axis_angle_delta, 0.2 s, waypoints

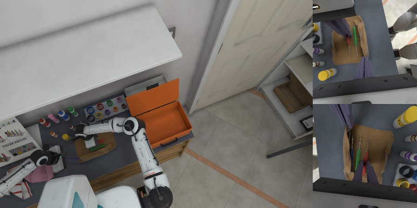R 480 6 26, -1 -1 -100, 100 -2 -1, 13. L 418 134 53, -1 -35 -94, -100 1 1, 2. Base. Camera 63 -234 1281, 38 -15 -91, -38 -93 -1

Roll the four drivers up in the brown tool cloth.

right position: -0.1 0.5 -0.9; rotation: 0.71 -0.70 0.07 0.1; gripper: 0.9
left position: 0.0 0.0 0.0; gripper: 0.3
base: 0.0 0.0 0.0
